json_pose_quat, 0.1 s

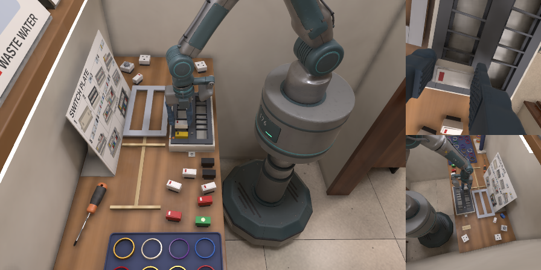R 483 -58 946, -7 5 -100, -92 39 9, 43. Base. Camera 766 616 1731, -30 -57 -76, -91 42 4
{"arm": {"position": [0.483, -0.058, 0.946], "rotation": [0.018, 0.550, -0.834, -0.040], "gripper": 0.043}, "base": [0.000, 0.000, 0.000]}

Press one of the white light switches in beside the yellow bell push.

{"arm": {"position": [0.482, -0.060, 0.934], "rotation": [0.025, 0.546, -0.836, -0.035], "gripper": 0.034}}
